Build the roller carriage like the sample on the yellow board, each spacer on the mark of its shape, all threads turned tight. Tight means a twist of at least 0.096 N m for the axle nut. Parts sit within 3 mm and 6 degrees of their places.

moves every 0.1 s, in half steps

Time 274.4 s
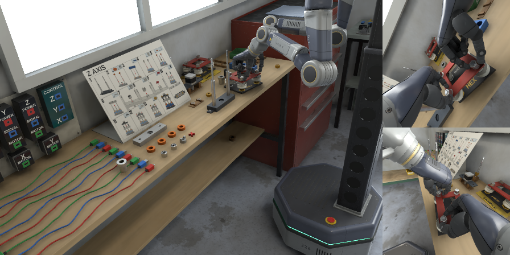C531 R562652630511585448402500480007t515530624i516562626m507543574r490540566l479539559e653621637 L543652613480597486557500418007t515469625i515437626m507457574r490460566l478461560e599618529

Ri500495500 L499500497500496500500t500499500i501506500
Rt500498500i500495500 Li500506500
R503500499500506500500t500501500i500498500 L500500500500506500500t500494499i500503499
R503500499500518500500t501506499i501495498m500500499r500500499 L501500498500516500500t500489497i501507497m500500498r500500498l501500498
R507502499500542500500t501511497i501491496m500500497r500500497l500500498 L504502496500540500500t501484495i502510496m500500497r500500497e486492475
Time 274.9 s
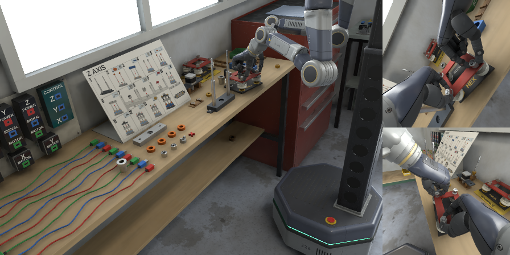C531 R562652630506585447401500490006t515530624i516559625m507543574r490540566l479539559e655621637 L543652612479597488550500413005t516468625i516441625m507456573r490460565l479461559e599618528

R510502498501570498500t501512497i502490496l501500497 L504502496500566500500t500485495m500500497l501500497
R511500496500580500500m500500497r500500497 L504500497500572500500m500500497r500500497l501500497e472488475
R511500496499572502500m500500497r500500497l501501497 L504500497500564500500i502511496m500500497r500500497
R508500497499564502500i501489496m500500497r500500497 L501500498500558500500t500488496i502512496m500500497l501499498
R506500496500562500500m500500497r500500497l500500498 L501500498500556500500m500500497r500500497l500500498
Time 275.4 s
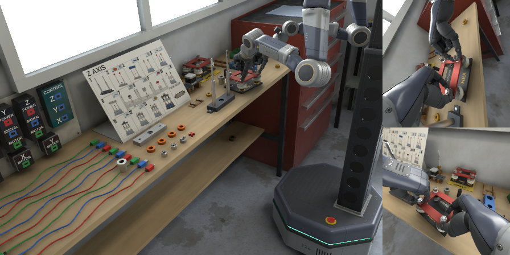C531 R563652630472585455416501554004t514532624i516559625m507544569r491540561l480540555e676621635 L543652612476597502491499400004t517467624i516440625m507456568r490460561l479460555e592615522

R505500494500562500500m500500497r500500497l500500498 L502500496500556500500e454490494
R505500494500562500500 L501500498500556500500t499487496m500500497r500499497l500500498
R505498494499556502500t502510497m500500497r500501497l500501498 L501500498500550500500
R502498496501532503500 L503500499503530499500m500500497r500499498l500499498
hold
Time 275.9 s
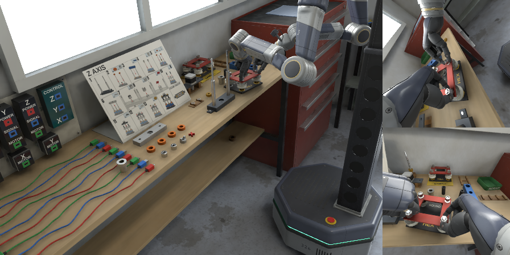C531 R563652630455585472446500584004t514532624i516559625m507544565r491541557l479540552e677621637 L543652612479597512453501412004t517467624i516440625m507456564r490459557l479460552e580612521

R501498498500502500500t503510497m500501498r499501499l500501499
Lm500499499r500499499l500499499
hold
R500498500500498500500t502507499i501492498 L502500501499498502500t499491498i501508498
R500498500500492500500t500502500i500498500 L502500501499492502500t499497499i500502499m500501500
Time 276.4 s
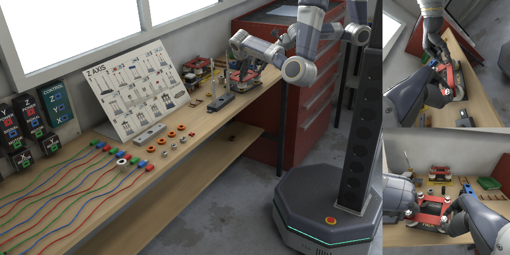C531 R563652630456585472446500584005t514532624i516560625m507545563r490542557l478541551e677621637 L543652612478597511454500411005t516468625i516441625m507455563r490458556l478459551e580612521

R500500500500484500500t500499500i500501500m500500501 L501500503500484500500t500501500i500499500r500501501l500501501
R500500500500482500500t500498500i500502500 L501500503500482500500t500502500i500497500
R500500500500478500500t501497499i500502499 L502500501500478500500t500503500i499496500
R499500502498462499500 L502500501500464500500i499496500
R500500504500448500500t500499500 L504500502498450499500
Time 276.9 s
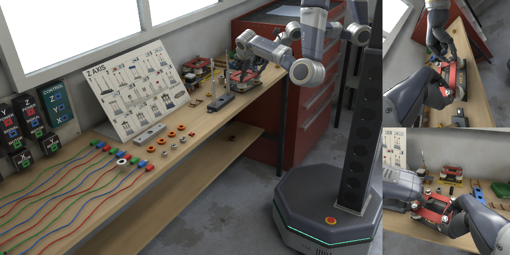C531 R562652629466585460425501566009t514529623i516562625m507545564r490542557l478541551e678621636 L543652612477597505479500402010t516472625i515437625m507456563r490459557l478460552e587614522

R499500506500442500500t500501500 L503500504498442499500
R496500504500438500500t500501500i499502500m500500502r500500502l500498502 L501500503499440502500i500498501
R495498502500434500500 L501498503499438502500m500500501
R496498500500430500500l500500502 L499500502500436500500i500499500
R492500498499420502500t501500501m499499509r500499508l501500507 L499502502500424500500
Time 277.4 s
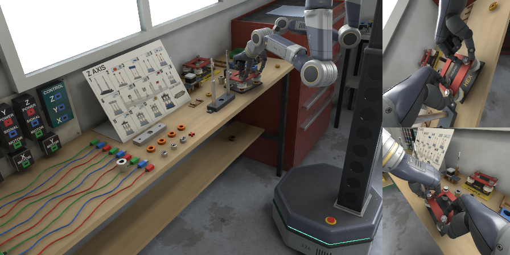C531 R562652630496585447400501510010t514529624i515564625m507545566r490541559l478540553e666622635 L543652613478597491538500408011t516472625i515436625m507456564r490459557l478460552e598617525

R492500498501416503500t501504499i501496499m499499507r500499507l501500506 L499500502500420500500
R496498498501444503500t501507499i501493499m500500503r500500502l501500502 L497498501499448502500
R501498498500480500500t500499501i500501501m500500502r500500502l500500502 L498498499499482502500
Rt500498501m500500502 Lt500499500m500500502r500500502l501500502
R503498499502500501500i499505501r500500502l500500502
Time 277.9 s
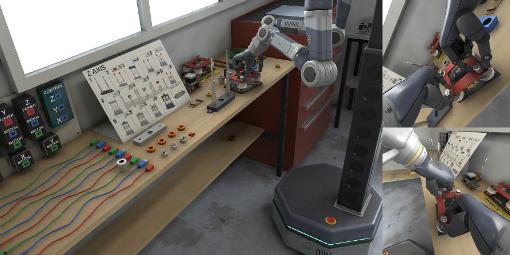C531 R562652630513585448403500476009t515529625i515564626m506543574r490540566l479539560e651621637 L543652613482597484565500424011t516472625i515435625m507456565r490459558l478460553e600619531

Ri500502500r500500501 L503500499500500500500m500500504r500502503l500500503
Lt499500500m499500504r500502503l500500503
Rt500506500i500495500 Lt499495499i500504500m499500508r500500507l501501506
R501498498t500507500 L501498498t499494499
Ri500495500 L502498496500498500500t499497500i500505500
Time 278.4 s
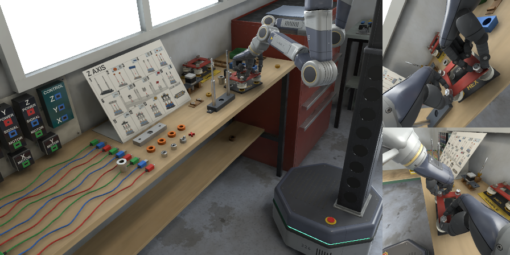C531 R562652630513585449403500476006t515531625i515561626m506544574r490540566l479539560e651621637 L543652612482597484565500424007t515469624i515438625m506457574r490460566l479461560e600619531

Rt500501499i501494500 Lt499500500i501505500
Rt500505499i500498500 L500500500t500501500i501505500
Rt502517495i502486495m500500499r500500498l500500498 Lt501492498i501506498r500500499l500500499
R501500498500502500500t504530489i505476489m500500497r500500497 L501500498500502500500t502478493i503517493m500500497r500500497l500500498
R503500499500510500500t505537483i507469483l501500497 L504500497500510500500t504467486i505527486l500500497e492498489
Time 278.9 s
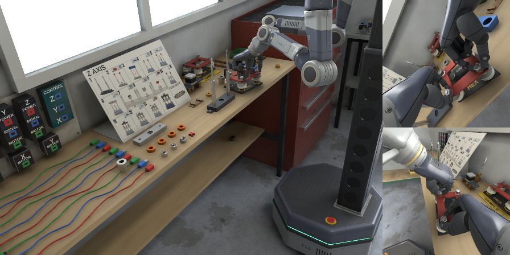C531 R562652630512585449403500478003t515532625i516558625m506544572r490540564l478539558e651621637 L543652612482597484565500424004t516468624i516442625m506456573r491460565l479461559e600619531

R503500499500522500500i506470484m500500497r500500497 L503498499500522500500t504466484i506529485m500500497r500500497e491494482
R505500498500542500500t505537483i506469484m500500497r500500497l501501498 L504500497500546500500t504466485i506530485m500500497r500500497l501500497
R507500499500560500500t505536483i506470484m500500497l501500498 L504500497500568500500m500500497
R508500497500566500500t506536483m500500497r500500497l500500498 L503500495500576500500m500500497r500500497l501499498
R508502497499566502500 L502500496500576500500i506530484m500500497r499500497l500500498e471492483
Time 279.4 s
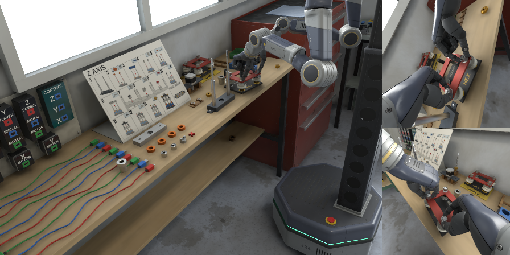C531 R562652630488585449403501525001t510535624i517559626m506544568r490540560l479540555e667622635 L543652612476597496516500401003t516466624i516441625m506456568r491460560l479460555e597616524

R505502498499552502500t511534484i506468483m500500497r500501497l500500498 L501500498500560500500
R503502499499536502500 L501500498500542500500t503468485m500500497r500499497l500500498
R501502498501530503500m500500497r500501498l500501498 L501500498500532500500
R501502498501528503500 L501500498500532500500t501468485m500500497r500499498l500499498
R501502498499528502500t511534484m500501497r500501498l500501498 L501500498500532500500
